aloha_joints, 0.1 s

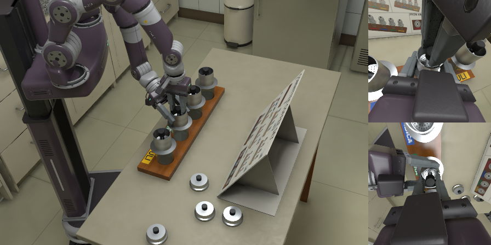R joints 6 20 36 98 0 26 -74, 415 -224 161, 0 0 -100, 93 -38 -1, 31. L joints -49 42 51 77 0 -54 0, 415 -223 120, 58 -68 -45, -76 -65 0, 59. Torso joints 832. Base. Camera 483 -1380 1137, -3 74 -67, 100 -2 -7
[-0.859, 0.725, 0.897, 1.349, -0.005, -0.940, -0.001, 0.63, 0.098, 0.351, 0.631, 1.706, 0.007, 0.457, -1.289, 0.33, 0.832, 0.000, 0.000, 0.000]

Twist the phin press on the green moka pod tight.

[-0.859, 0.725, 0.897, 1.348, -0.005, -0.940, 0.000, 0.54, 0.097, 0.350, 0.631, 1.706, 0.008, 0.457, -1.298, 0.33, 0.832, 0.000, 0.000, 0.000]
